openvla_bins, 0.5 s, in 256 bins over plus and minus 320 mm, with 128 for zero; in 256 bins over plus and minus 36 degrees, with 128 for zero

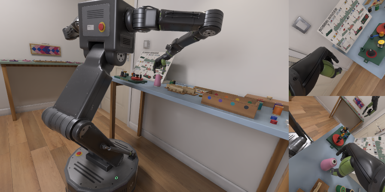R 106 -177 971, -9 95 28, -82 -23 52, 33, tips 15 14 124, 15 80 126, 6 43 74, -10 40 66, -21 39 60. L -277 -418 1285, -9 95 29, -93 2 -36, 9, tips 15 -30 125, 15 -64 126, 6 -43 74, -10 -40 66, -22 -39 59. Base. Camera 1005, 9 -95 -28

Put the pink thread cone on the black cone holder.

127 136 130 128 128 128 88 128 128 128 128 128 128 128 128 128 128 128 128 128 128 128 128 128 128 128 128 128 23 128 128 128 128 128 128 128 128 128 128 128 128 128 128 128 128 128 128
